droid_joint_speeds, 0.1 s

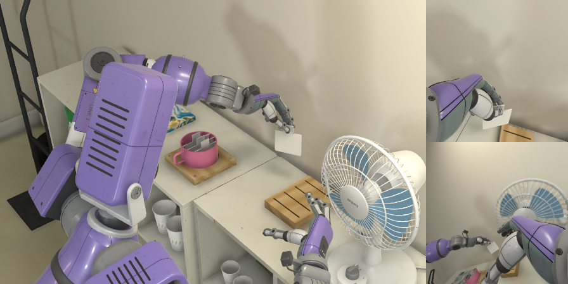R joints 42 52 10 131 -75 46 -133, 425 -132 1180, -5 98 -20, 95 10 28, 96, tips 15 -12 123, 21 106 124, 4 106 125, -13 107 122. L joints -13 135 39 101 -107 38 -63, 648 216 1117, 39 -49 -78, -79 -62 -1, 0, tips 15 -41 124, 24 -54 125, 6 -54 125, -10 -43 56. Torso joints 402. Camera -196 -1050 2168, 36 73 -58, 88 -48 -5

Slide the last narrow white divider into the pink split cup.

[-0.01, 0.00, 0.01, 0.01, 0.00, 0.00, 0.00, 0.00, 0.000, 0.000, 0.000, 0.000, 0.000, 0.000, 0.000, 0.000, 0.000, 0.000, 0.000, 0.000, 0.38, -0.31, -0.21, 0.47, -0.37, 0.73, 0.64, 1.00, 0.000, 0.000, 0.000, 0.000, 0.000, 0.000, 0.000, 0.000, 0.000, 0.000, 0.000, 0.000, 0.000]
